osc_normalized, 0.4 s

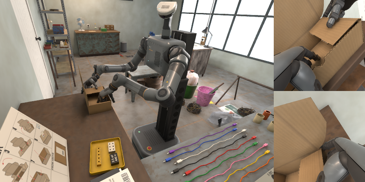R 611 -111 64, 7 91 -41, 91 -22 -35, 65, tips 17 -8 122, 29 105 124, 6 44 75, -13 40 67. L 521 16 18, -1 -5 -100, -97 23 0, 71, tips 17 13 122, 29 -105 124, 6 -44 75, -13 -40 67. Base. Camera 687 891 614, -38 -78 -49, -91 41 4

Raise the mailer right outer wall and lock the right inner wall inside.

[0.000, 0.000, 0.000, 0.000, 0.000, 0.000, -0.33, 0.000, 0.000, 0.000, 0.000, 0.000, 0.000, 0.000, 0.000, 0.000, 0.000, 0.000, 0.000, 0.050, -0.074, 0.424, -0.449, 0.021, 0.270, -0.44, 0.000, 0.000, 0.000, -0.003, 0.009, 0.004, 0.000, 0.000, 0.000, 0.000, 0.000, 0.000, 0.000, 0.000, 0.001]
